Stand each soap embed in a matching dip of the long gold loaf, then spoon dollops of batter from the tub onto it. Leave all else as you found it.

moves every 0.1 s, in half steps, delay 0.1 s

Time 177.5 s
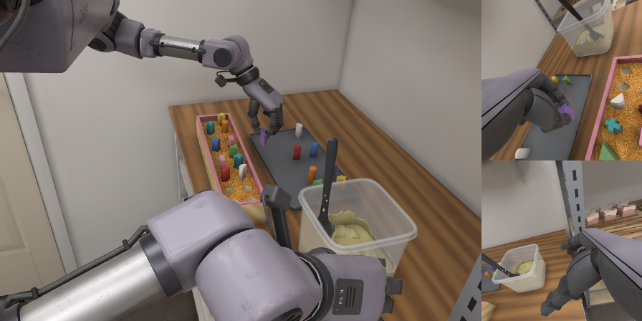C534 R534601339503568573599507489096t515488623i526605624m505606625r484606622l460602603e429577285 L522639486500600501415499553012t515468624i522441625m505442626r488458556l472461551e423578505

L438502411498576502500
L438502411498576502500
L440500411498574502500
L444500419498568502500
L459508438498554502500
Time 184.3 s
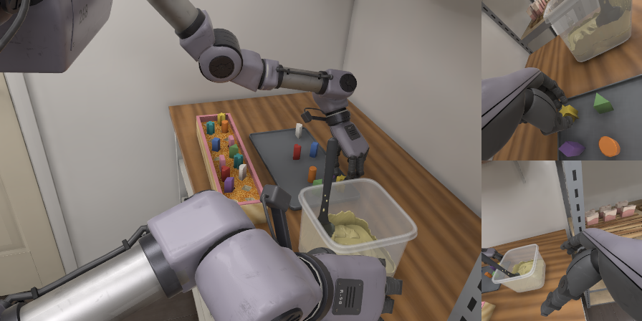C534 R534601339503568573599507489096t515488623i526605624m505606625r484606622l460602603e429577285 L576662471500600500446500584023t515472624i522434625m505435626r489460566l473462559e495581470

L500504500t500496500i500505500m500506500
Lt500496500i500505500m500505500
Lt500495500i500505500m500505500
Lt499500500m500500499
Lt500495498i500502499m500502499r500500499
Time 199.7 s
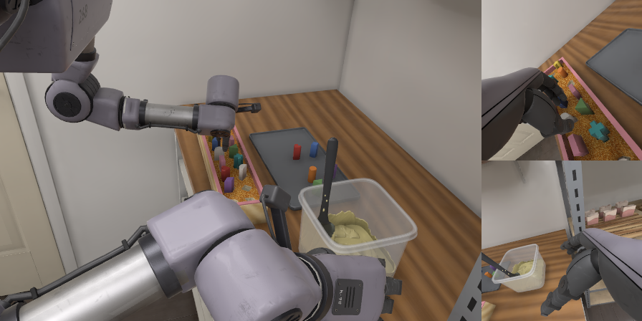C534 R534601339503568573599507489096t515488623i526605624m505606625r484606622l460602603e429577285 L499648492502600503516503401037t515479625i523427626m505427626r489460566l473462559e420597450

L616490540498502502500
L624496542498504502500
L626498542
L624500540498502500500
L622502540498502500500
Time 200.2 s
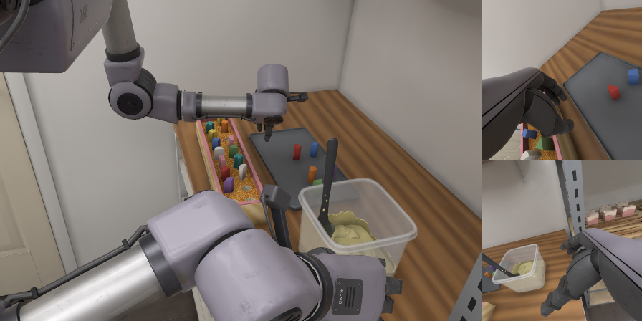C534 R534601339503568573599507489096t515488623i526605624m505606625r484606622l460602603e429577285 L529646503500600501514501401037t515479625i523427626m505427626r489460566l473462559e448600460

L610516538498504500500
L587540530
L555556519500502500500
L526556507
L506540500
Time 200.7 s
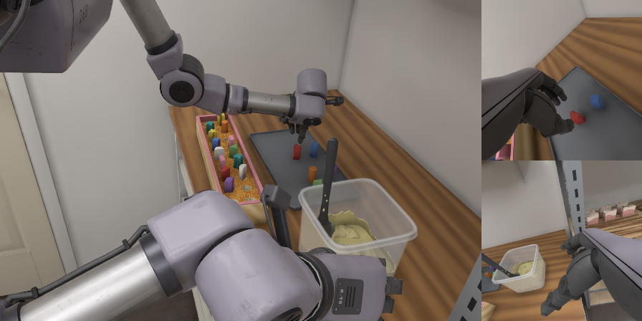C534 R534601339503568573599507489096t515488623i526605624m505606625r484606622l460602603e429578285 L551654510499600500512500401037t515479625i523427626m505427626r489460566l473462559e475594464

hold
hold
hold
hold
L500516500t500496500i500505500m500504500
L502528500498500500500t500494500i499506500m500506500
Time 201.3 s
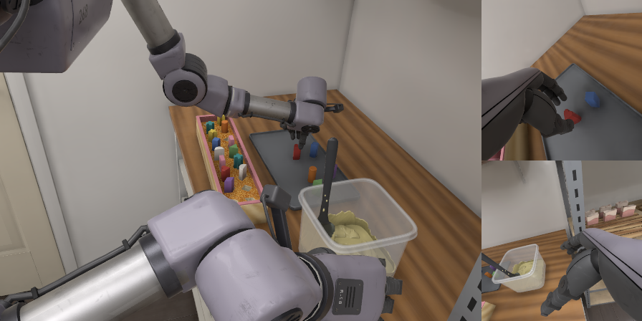C534 R534601339503568573599507489096t515488623i526605624m505606625r484606622l460602603e429577285 L551658510500600500512500401037t515479625i523427626m505427626r489460566l473462559e477593464

L502528500t500494500i499506500m500506500
L500518500t500495500i499506500m500506500
L498510500t500495500i499507500m500506500
Lt500495500i499507500m500506500
Lt500495500i499507500m500506500
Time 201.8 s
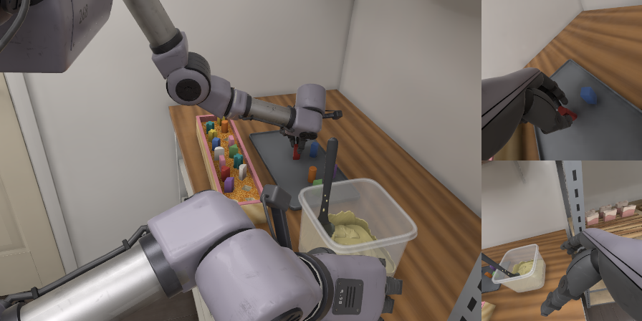C534 R534601339503568573599507489096t515488623i526605624m505606625r484606622l460602603e429577285 L552663510500600499512499401019t515471625i522437626m505437626r489460566l473462559e478592464

Lt500500499i499507499m500501499
Li499507499
Lt500495499i500502499m500503499
Lt500489498i500501499m500505499r500500499l500500499
Lt501487497i500502499m500506498r500500497l500500497
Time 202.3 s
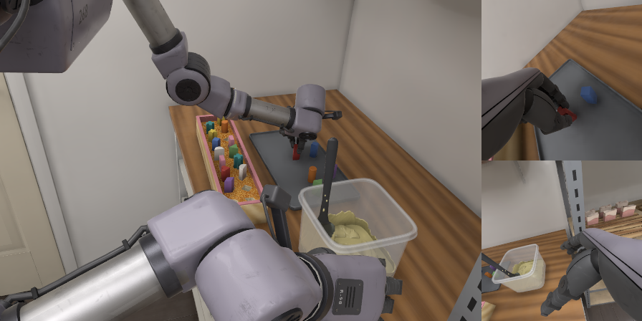C534 R534601339503568573599507489096t515488623i526605624m505606625r484606622l460602603e429577285 L551663510500600499512499401014t515471624i521445626m505439625r489460566l473462559e478592464

Lt501489497i500503499
Li500504499m500507498r500500497l500500498
Lm500508497r500500497l500500498
Ll500500498
Lr500500497l500500498
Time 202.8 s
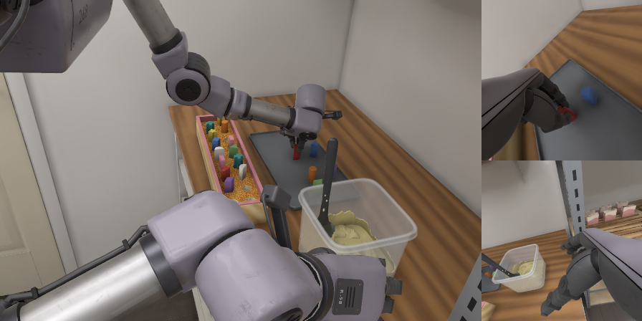C534 R534601339503568573599507489096t515488623i526605624m505606625r484606622l460602603e429577285 L551663510500600499512499401012t515468624i521445625m505439626r489460562l473462556e478592464

Ll500499498
Lt500489497r500499497l500499498
L500496500l500499498
L500476500r500499498l500499498
L498450500500502500500r500499498
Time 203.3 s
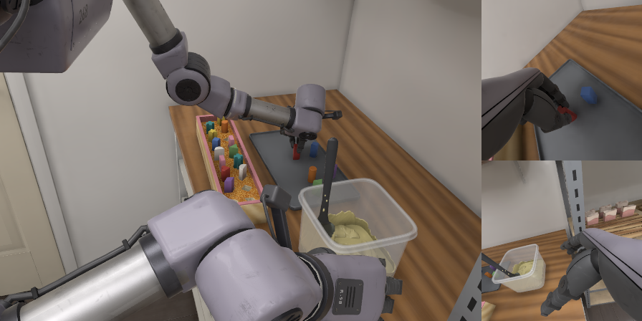C534 R534601339503568573599507489096t515488623i526605624m505606625r484606622l460602603e429577285 L551663510500600499512499401012t515468624i521445625m505439626r488459558l473461552e478592464

L482418503500506500500t501488497m500508497r500499499l500499499
L458396506500514500500i500504498m500509496r500499499
L417410512500526502500t501487496i500505498
L387436516500536502500
L365470519502542502500
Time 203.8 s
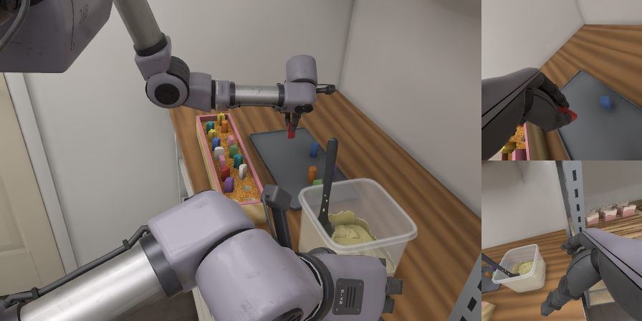C534 R534601339503568573599507489096t515488623i526605624m505606625r484606622l460602603e429577285 L543643511500600499502499400011t515468625i521445625m505439626r488457556l472460551e463597468

L361488519502544500500
L365500517500544500500
L371500518498542500500
L399508513498532500500
L438514507498522500500
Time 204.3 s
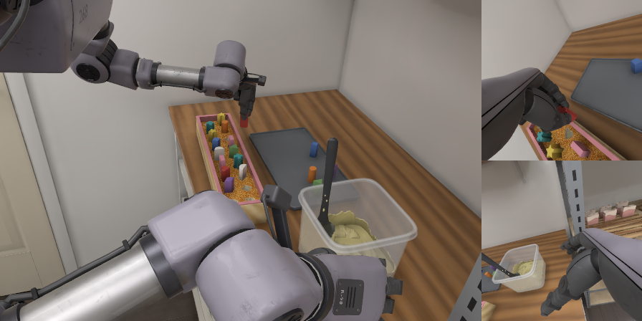C534 R534601339503568573599507489096t515488623i526605624m505606625r484606622l460602603e429577285 L509639516500600501465501406011t515468624i521445625m505439626r488457555l472460551e418587489

L472512501
L488506501
hold
hold
L500512502502508500500
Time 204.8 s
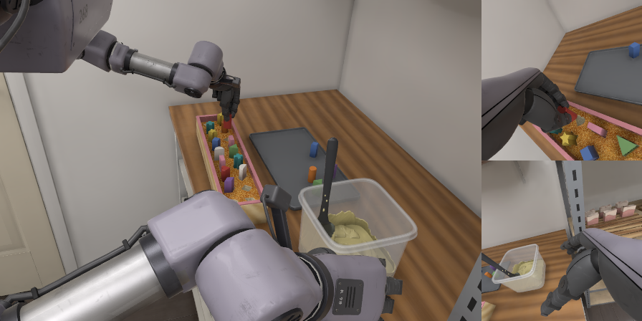C534 R534601339503568573599507489096t515488623i526605624m505606625r484606622l460602603e429577285 L501642516500600500456500410011t515468624i521445625m505439626r488457555l472460551e408579495

L502526502504514500500
L500536500
L500536500500504500500
L500534500
L500526502
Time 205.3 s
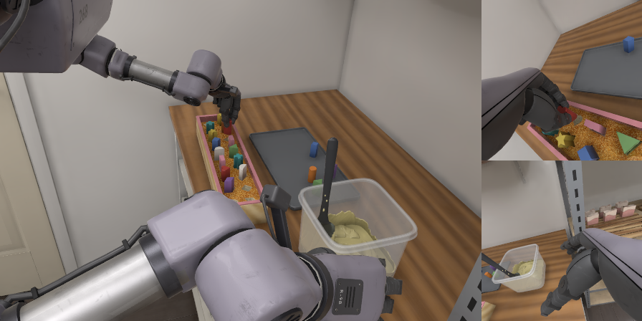C534 R534601339503568573599507489096t515488623i526605624m505606625r484606622l460602603e429577285 L501648517500600501450501413011t515468624i521445625m505439626r488457555l472460551e408581492

L500520500
L500518500
L500516500
L500512500
hold
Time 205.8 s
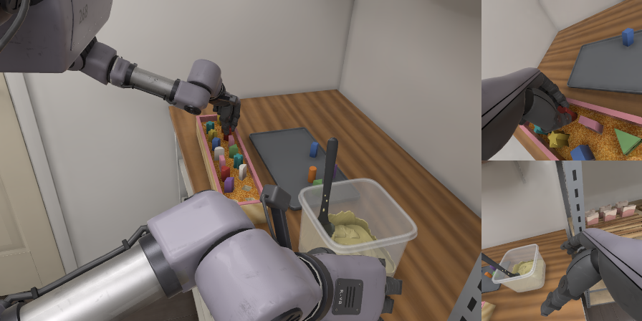C534 R534601339503568573599507489096t515488623i526605624m505606625r484606622l460602603e429577285 L501653517500600501450501413011t515468624i521445625m505439626r488457555l472460551e409584489

L500502500
hold
hold
Lt500494498i500502499m500505498
L500502500t501500500i500501500m500501500
Lt500501500i500499500m500499500
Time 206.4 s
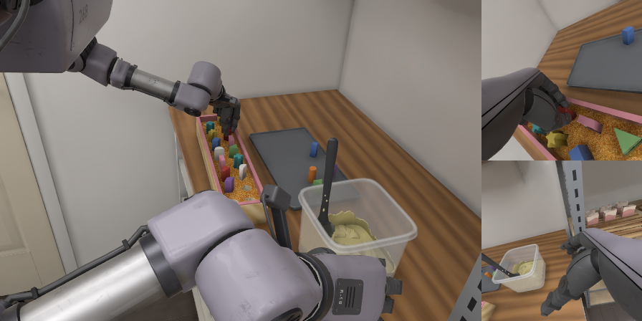C534 R534601339503568573599507489096t515488623i526605624m505606625r484606622l460602603e429577285 L501654517500600501450501413012t515468624i521445625m505439626r488457555l472460551e409584488

Li500499500
Li500498500m500499500
Lt500501500i500498500m500499500
Lt500505500i501494500m500495500r500500501
Lt500509500i501487500m500491499r500502505l500501504
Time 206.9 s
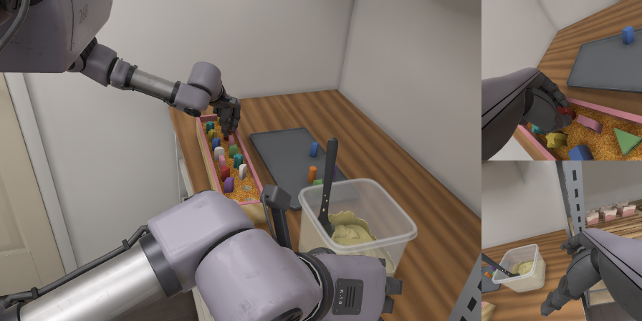C534 R534601339503568573599507489096t515488623i526605624m505606625r484606622l460602603e429577285 L501654517500600501450501413016t515471625i521442625m505436626r488457555l472460551e409584488

Lt500509500i501486500m500491499r500503506l501503505
Lt500505499m500495499r500502506l501502506
Lt500501500i501492501r500500505l500501505
Li501492501r500500504
hold
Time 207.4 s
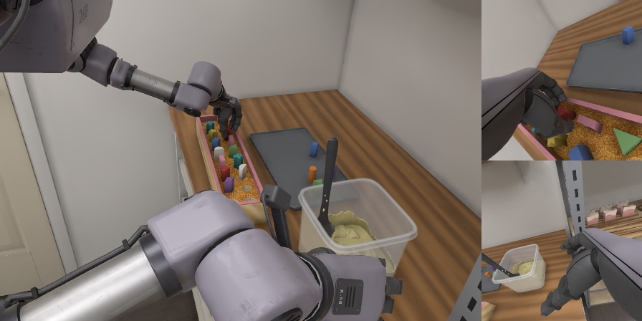C534 R534601339503568573599507489096t515488623i526605624m505606625r484606622l460602603e429577285 L501654517500600501450501413037t515479624i523429625m505427625r489460564l473463558e409584488

Li500496501
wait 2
L500500500
L500496500i500499500
L506484498
L516464499i500502500
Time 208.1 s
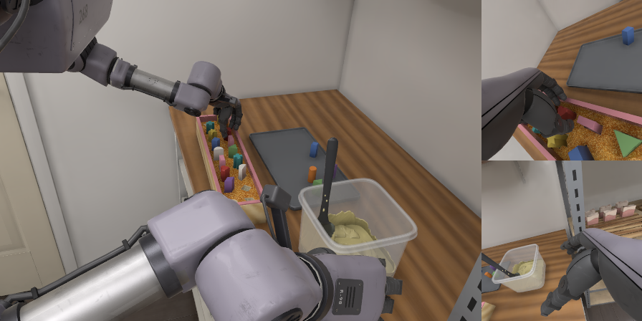C534 R534601339503568573599507489096t515488623i526605624m505606625r484606622l460602603e429577285 L501654517500600501450501413038t515479625i523425626m505427625r489460566l473462559e409584488

L544458498i500502500
L580468496i500502500
L613482492
L627494492
L635498493
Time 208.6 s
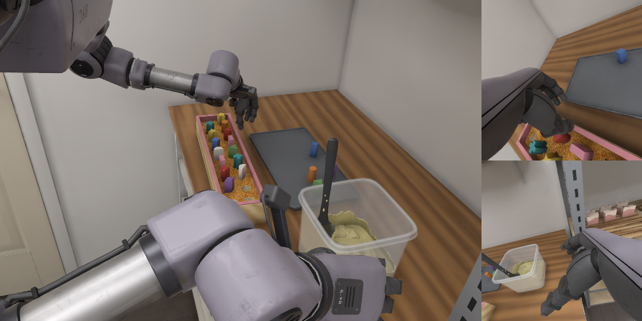C534 R534601339503568573599507489096t515488623i526605624m505606625r484606622l460602603e429578285 L515647516500600501450501413037t515479625i523427626m505427625r489460566l473462559e421590487

L635500493
L633500491
L635502491
L621514492500500498500
L596540495
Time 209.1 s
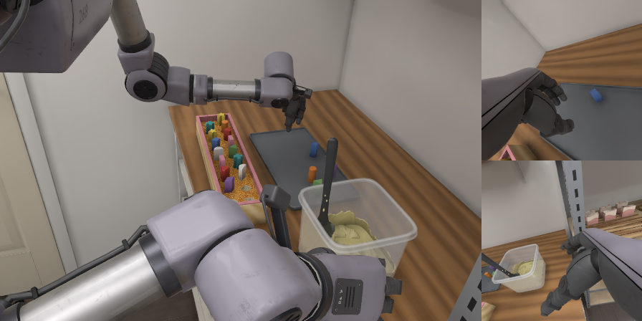C534 R534601339503568573599507489096t515488623i526605624m505606625r484606622l460602603e429578285 L550647514499600501450500413037t515479625i523427626m505427625r489460566l473462559e457596474

L566556497
L530554497500500500500
L506540500
L498522502
hold
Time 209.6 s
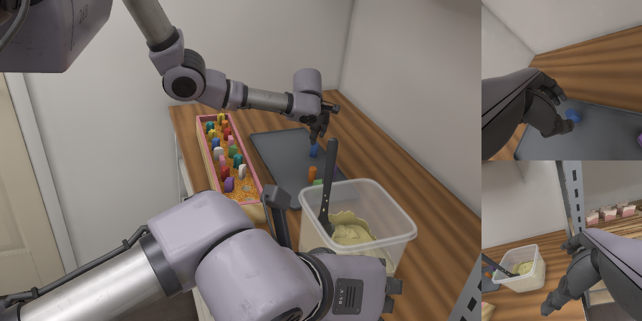C534 R534601339503568573599507489096t515488623i526605624m505606625r484606622l460602603e429577285 L565657513499600500450500413037t515479625i523427626m505427625r489460566l473462559e476592469

hold
hold
L498512500t500496500i500504500m500503501
L498524500t500494500i499506500m500504501
L498526500i499506500m500505500
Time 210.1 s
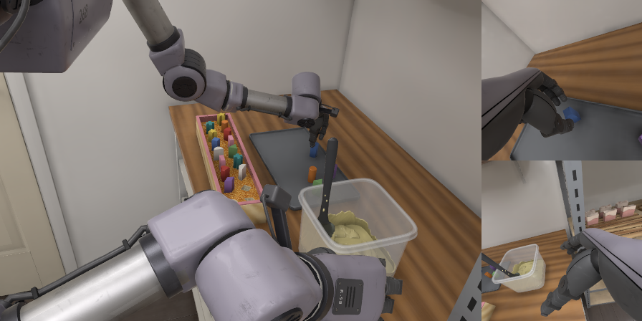C534 R534601339503568573599507489096t515488623i526605624m505606625r484606622l460602603e429577285 L565660513500600500450500413033t515477625i523430626m505429626r489460566l473462559e476592469

L500520500t500495500i499506500m500506500
L500510500t500495500i499506500m500506500
L502504500500502498500t500495500i499506500m500506500
L500500500t500495500i499506500m500506500
L498500500500500500500t500497500m500506500
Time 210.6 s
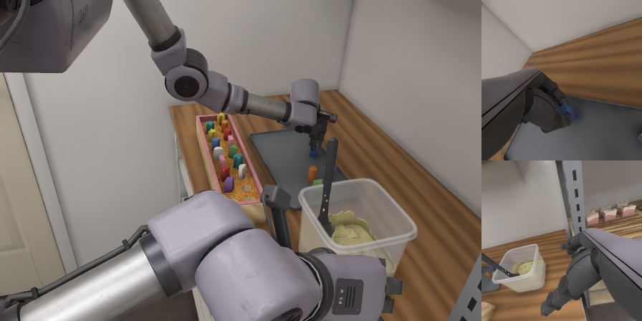C534 R534601339503568573599507489096t515488623i526605624m505606625r484606622l460602603e429577285 L565663513500600500449500414016t515469625i522439626m505438626r489460566l473462559e477592469

Li500503499m500502499
Lt500492497i500504498m500502498
Lt501487496i500505498m500504497r500500497l500500498
L500496500t501486496i499507498m500505498
L502476500m500506498r500500497l500500497
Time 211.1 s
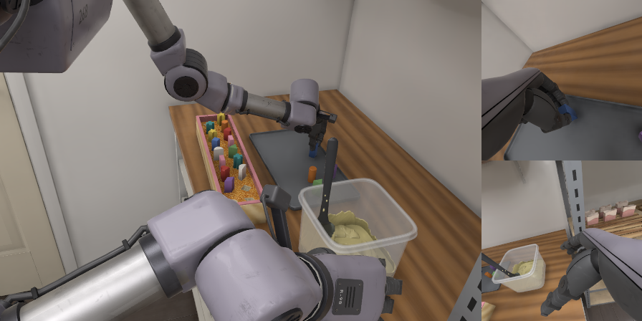C534 R534601339503568573599507489096t515488623i526605624m505606625r484606622l460602603e429577285 L564663513500600500450500414014t515468624i522440626m505439625r489460564l473462558e477592469

L500448498500502500500t501488497r500500497
L487416487500512500500l500500498
L470398468500526500500r500500497l500500498
L443410443500546500500
L424434420500564502500t502488496r500499497l500499498
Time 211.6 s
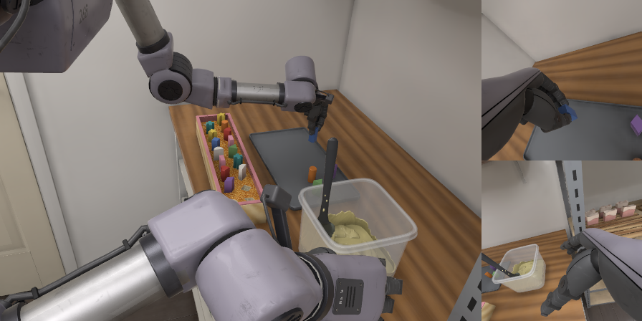C534 R534601339503568573599507489096t515488623i526605624m505606625r484606622l460602603e429577285 L561645508501600500440501420013t515468625i522441626m505440626r489460559l473462554e468595470

L408470407498574502500
L407490401498580502500
L409500403498578500500r500499499l500499498
L409502403498578500500
L407502401498580500500
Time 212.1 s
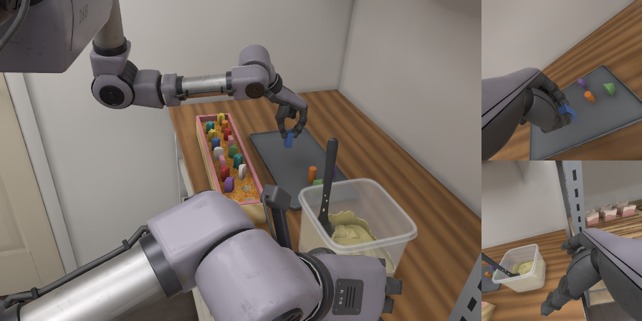C534 R534601339503568573599507489096t515488623i526605624m505606625r484606622l460602603e429577285 L538639485500600501404500473013t515468624i522441626m505440626r488459557l473461552e437598469

L407502401498580500500r500499499l500499499
L409500401498578500500
L414502410498574502500
L433510429498558502500
L454516450498540500500
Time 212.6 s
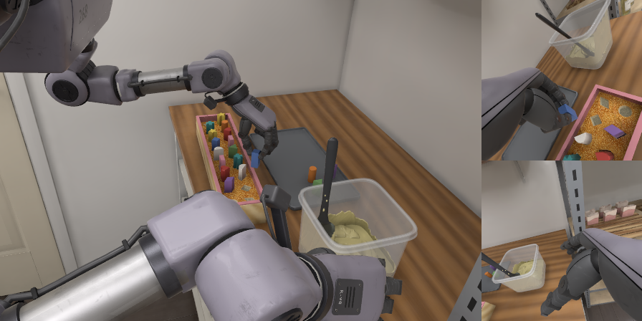C534 R534601339503568573599507489096t515488623i526605624m505606625r484606622l460602603e429577285 L516639462500600501408500538013t515468624i522441626m505440626r488457556l472460551e415594464

L479514475498520500500
hold
L500502500
hold
L500502500498498500500
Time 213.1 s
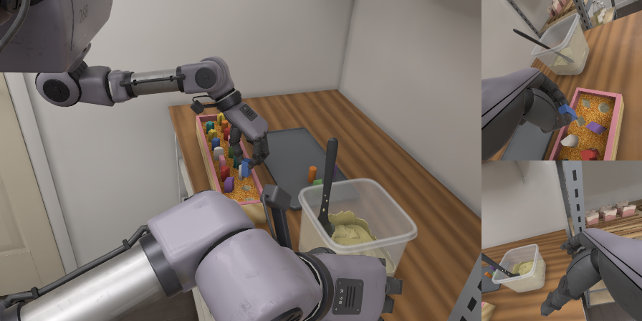C534 R534601339503568573599507489096t515488623i526605624m505606625r484606622l460602603e429577285 L512641457500600500413500550013t515468624i522441626m505440626r488457556l472460551e412593462

L502512504498494500500
L502526506496490500500
L500536502
L500538500
L500534500
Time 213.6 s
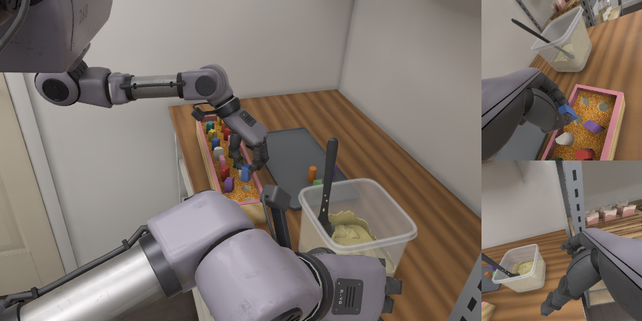C534 R534601339503568573599507489096t515488623i526605624m505606625r484606622l460602603e429577285 L512647458500600498411501545013t515468624i522441626m505440626r488457556l472460551e411593462

L500526500
L500520500
L500518500
L500514500
L500512500
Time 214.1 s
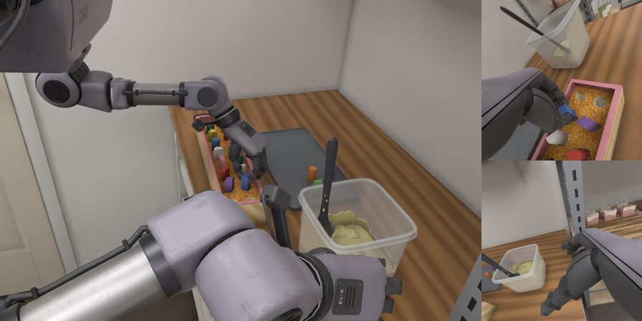C534 R534601339503568573599507489096t515488623i526605624m505606625r484606622l460602603e429577285 L512653458501600498411501545013t515468624i522440626m505440626r488457556l472460551e412593461

hold
L500502500
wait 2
Lt501494499i500504499m500503499
L500502500t500501500i500501500m500501500
Li500499500m500499500
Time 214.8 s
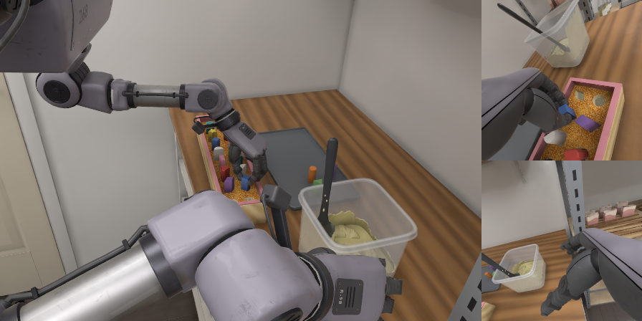C534 R534601339503568573599507489096t515488623i526605624m505606625r484606622l460602603e429577285 L512654458501600498411501545014t515469624i522440626m505440626r488457556l472460551e412594461

hold
Lt500500499i500499500m500498500
Lt500501500i500498500
Lt500505500i500495500m500495500r500500501
Lt500508500i501491499m500492499r500502505l500501504
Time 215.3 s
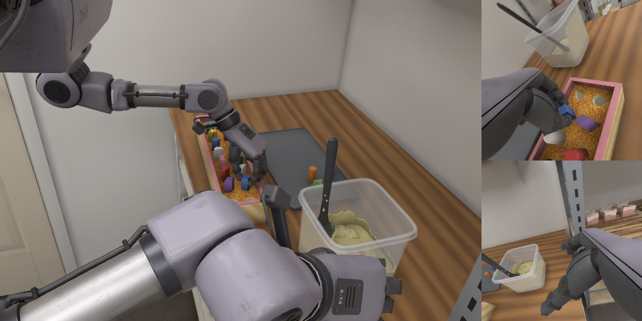C534 R534601339503568573599507489096t515488623i526605624m505606625r484606622l460602603e429577285 L512654458501600498411501545018t515471624i522439626m505438626r488457556l472460551e412594461

Lt500507500i501491499m500492499r500501505l501503505
Lt500503500m500495500r500501505l501502506
Lr500501505l500501505
Lm500498501r500501505
Ll500500502
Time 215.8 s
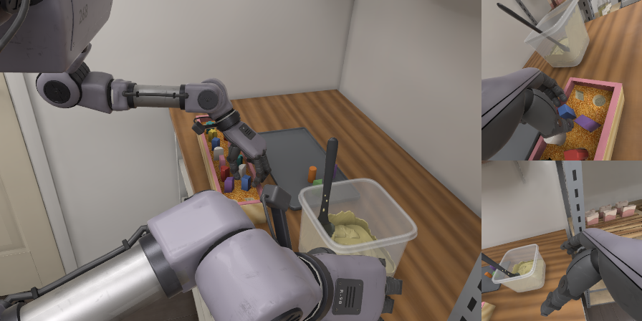C534 R534601339503568573599507489096t515488623i526605624m505606625r484606622l460602603e429577285 L512654458501600498411501545034t515478624i523428625m505430625r489459563l473463557e412594461

Lm500498501
hold
Lm500498501
L500500500
L500496500m500497501
L506482502
L516464507m500499500
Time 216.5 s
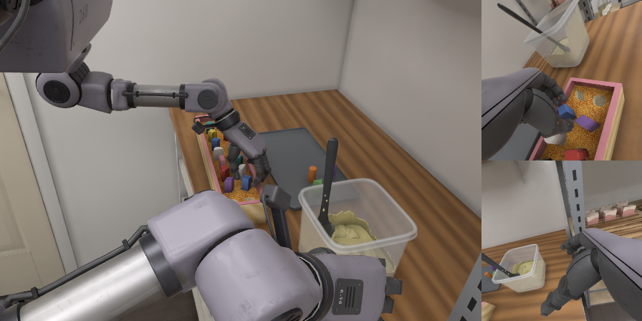C534 R534601339503568573599507489096t515488623i526605624m505606625r484606622l460602603e429577285 L512654458501600498411501545035t515478624i523428625m505428626r489460566l473463559e412593461

L543458520502506500500m500501499
L578468536502512500500m500502499
L608482549500514500500
L619492554500516500500
L625498558500518500500
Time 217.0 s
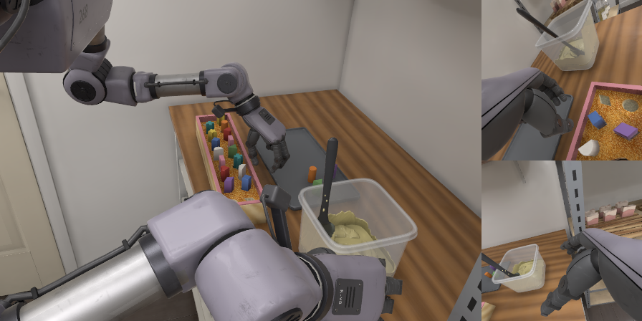C534 R534601339503568573599507489096t515488623i526605624m505606625r484606622l460602603e429577285 L526647464501600499414501551035t515478624i523428625m505428625r489460566l473463559e426596471

L625498556502518500500
L623500556502516500500
L625500556502516500500
L614514552500514498500
L598538545500514498500
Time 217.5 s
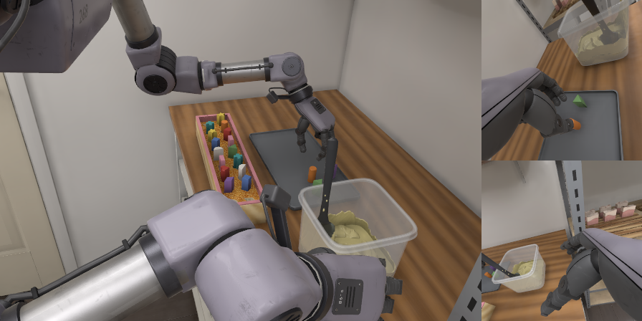C534 R534601339503568573599507489096t515488623i526605624m505606625r484606622l460602603e429578285 L558647478500600500423500564035t515478624i523428625m505428625r489460566l473463559e462594480

L563556529
L531554514502504500500
L506542502
L500522498
hold
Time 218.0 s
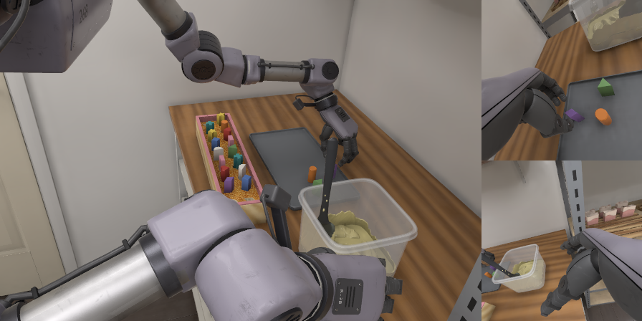C534 R534601339503568573599507489096t515488623i526605624m505606625r484606622l460602603e429578285 L573657485500600499428500569035t515478624i523428625m505428625r489460566l473463559e485585478

L500500502
hold
hold
L500512500t500499500i500501500m500501500
L500524502t500495500i500504500m500505500
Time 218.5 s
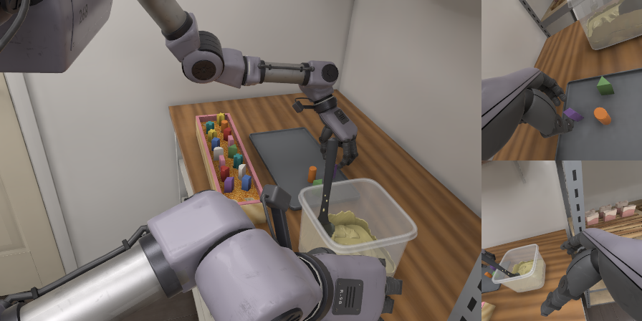C534 R534601339503568573599507489096t515488623i526605624m505606625r484606622l460602603e429577285 L573658485500600500427500569035t515478624i523428625m505428625r489460566l473463559e485586478

L500526500
L500518500t500496500i500504500m500505500
L498512500t500496500i500504500m500505500
Lt500496500i500504500m500505500
Lt500496500i500504500m500505500
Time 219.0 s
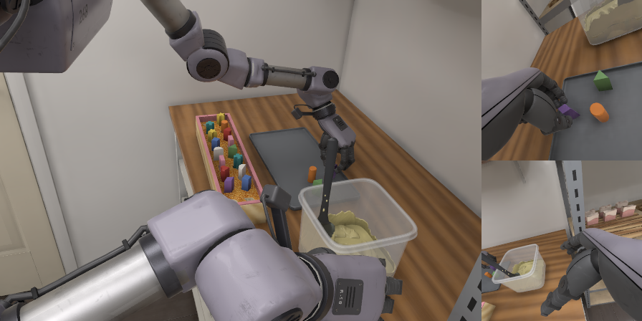C534 R534601339503568573599507489096t515488623i526605624m505606625r484606622l460602603e429577285 L572663485500600500427500569021t515471624i522434625m505436625r489460566l473463559e487584477

Lt500496500i500504500m500505500
Lt500496500i500504500m500505500
Lt500501500i500504500m500501500
Li500505500m500499500
L500496500t500495499i500501500m500503499
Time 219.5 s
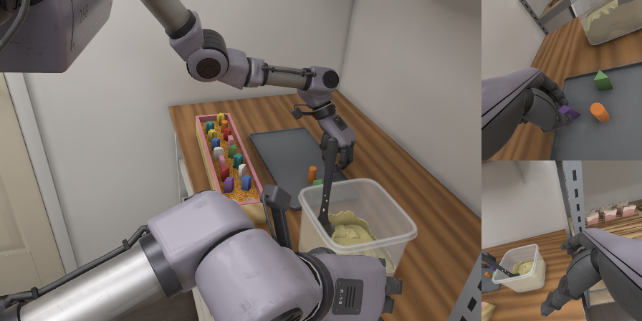C534 R534601339503568573599507489096t515488623i526605624m505606625r484606622l460602603e429577285 L572663485500600500427500569015t515470625i522440625m505441626r489460566l473463559e487584477

L500474500t501488497i500501499m500505498r500500498l500500498
L498446498t501485496i500502498m500506497r500500497
L481412487500506498500t501488496i500505498r500500497l500500497
L457396472500514500500m500507497r500500497
L422412448500526500500r500500497l500500498
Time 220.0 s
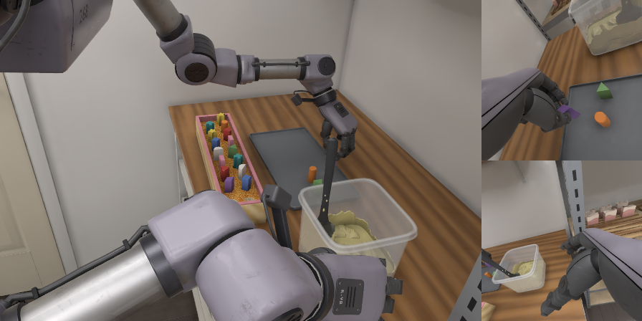C534 R534601339503568573599507489096t515488623i526605624m505606625r484606622l460602603e429577285 L570650484501600500429500571012t516466624i522439625m505441625r489460563l473463557e481587479

L399444431500534502500t500489497r500500497l500500498
L382476420498538502500
L382492418498540502500r500499497l500499498
L378500416498542502500
L380502416498542502500t501489497r500499498l500499498
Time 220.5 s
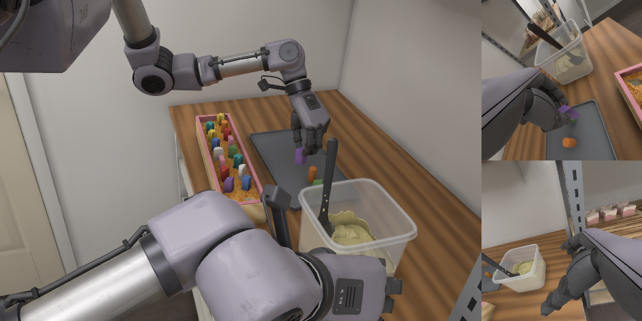C534 R534601339503568573599507489096t515488623i526605624m505606625r484606622l460602603e429577285 L544639466501600501453499589012t515467624i522439625m505441625r488459558l473462554e457595480

L382502416498540502500
L390504422498538502500r500499499l500499498
L415510440498530502500
L440516459498520502500
L471514479500510502500
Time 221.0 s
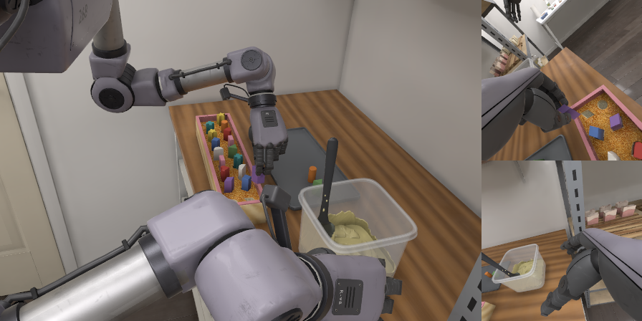C534 R534601339503568573599507489096t515488623i526605624m505606625r484606622l460602603e429577285 L517640448501600500482500598012t515467624i522439625m505441625r488458556l472461551e438599466

hold
hold
L500500500
L498502500498502500500
L498512500500508498500
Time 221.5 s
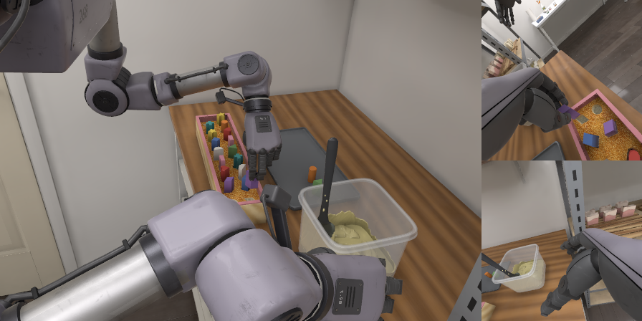C534 R534601339503568573599507489096t515488623i526605624m505606625r484606622l460602603e429577285 L515641446500600500485500599012t515467624i522439625m505441625r488458556l472461551e435599462

L498522502500514494500
L498532500
L498536502
L500532500
L500526500
